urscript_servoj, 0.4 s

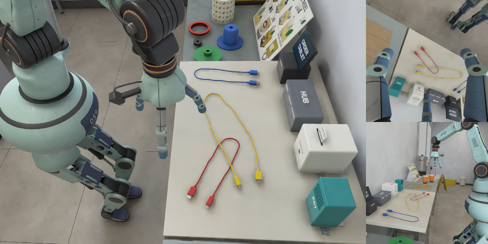R joints 33 12 97 4 65 -124, 393 -246 325, 0 0 -100, 0 100 0, 142, tips 0 -82 147, 71 41 147, -71 41 147. Torso joints 281. Base. Camera 489 -639 812, -10 62 -78, 99 10 -5
servoj([0.5682, 0.2133, 1.6869, 0.0775, 1.1312, -2.1681])
rq_move(0)
set_thumb([0.000, -0.082, 0.147])
set_index([0.071, 0.041, 0.147])
set_middle([-0.071, 0.041, 0.147])
set_torso([0.281])
set_base([0.000, 0.000, 0.0000])

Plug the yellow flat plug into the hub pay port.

servoj([0.5670, 0.2093, 1.6911, 0.0776, 1.1298, -2.1669])
set_base([0.023, -0.031, 0.0340])
